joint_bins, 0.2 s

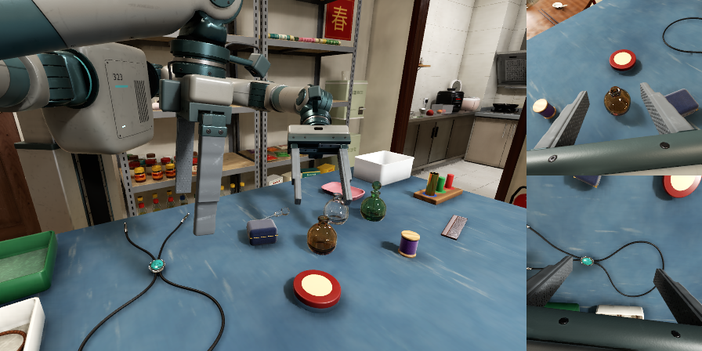R joints 94 70 -80 114 99 -110 -168, 474 -447 140, -12 -7 -99, 54 -84 -1, 128. L joints 83 0 -86 68 103 -42 152, 671 -300 94, 6 -79 -61, -100 -7 -1, 81. Torso joints 592. Camera 615 -776 299, -11 94 -33, 99 12 0

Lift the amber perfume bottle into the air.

128 128 128 128 128 128 128 255 128 128 128 127 128 128 128 161 128
